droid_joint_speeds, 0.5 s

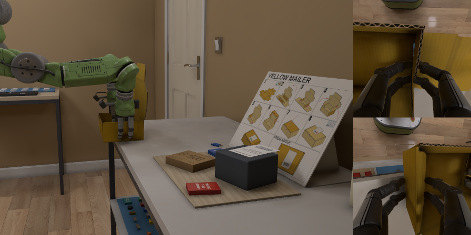R joints -1 -5 70 30 58 -114 -49, 542 -100 814, 1 34 -94, 1 94 35, 38, tips 18 -21 146, 18 34 147, -18 33 147, -18 -22 146. L joints -11 -6 65 39 37 -114 -42, 547 115 804, 8 0 -100, 0 100 0, 0, tips 20 9 144, 18 -4 139, -18 -6 141, -18 7 141. Torso joints 686. Base. Camera 350 -1451 1123, 28 94 -18, 96 -28 0

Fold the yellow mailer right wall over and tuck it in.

[0.01, -0.02, 0.02, 0.01, 0.01, -0.01, 0.01, 0.84, 0.000, 0.012, 0.000, 0.000, 0.005, 0.002, 0.000, 0.005, 0.001, 0.000, 0.013, 0.001, 0.00, 0.00, 0.00, 0.00, 0.00, 0.00, 0.00, 1.00, 0.000, 0.000, 0.000, 0.000, 0.000, 0.000, 0.000, 0.000, 0.000, 0.000, 0.000, 0.000, 0.000, 0.000, 0.000, 0.000]
